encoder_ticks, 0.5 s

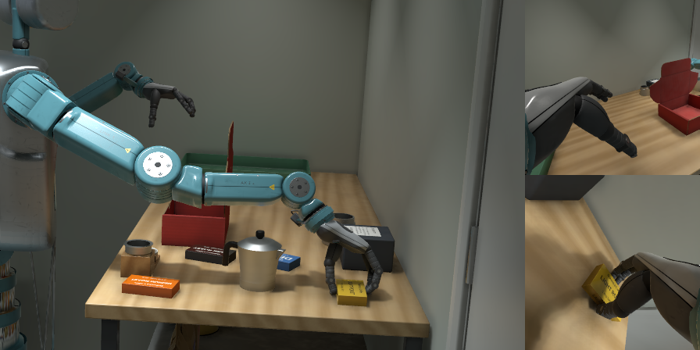R joints 61 39 -20 38 14 -52 9, 619 -632 17, -8 -33 -94, 89 -44 8, 52, tips 14 12 124, 21 79 125, 4 80 125. L joints 44 50 -8 95 101 -71 -2, 531 269 234, 0 -67 -74, -85 40 -35, 96, tips 15 12 123, 21 -106 124, 4 -106 125. Torso joints 288. Base. Camera -216 -1978 548, 41 89 -19, 91 -41 6
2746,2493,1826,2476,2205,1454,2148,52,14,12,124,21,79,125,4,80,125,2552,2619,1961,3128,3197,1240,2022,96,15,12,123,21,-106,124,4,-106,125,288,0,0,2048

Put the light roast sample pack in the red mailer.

2679,2557,1858,2690,2310,1356,2058,37,16,21,124,21,75,125,4,77,124,2552,2619,1961,3128,3197,1240,2022,96,15,12,123,21,-106,124,4,-106,125,288,0,0,2048
